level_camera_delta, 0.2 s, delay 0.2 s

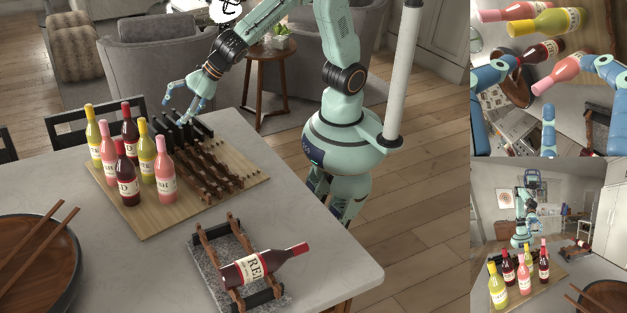R -177 671 1113, -64 76 -13, 74 57 -36, 81, tips 0 -49 146, 42 24 147, -42 24 146. Base. Camera 954, -1 60 80, 100 2 0

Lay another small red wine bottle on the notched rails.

R451500542482527492501t500500500i500500500m500500500 B500500500
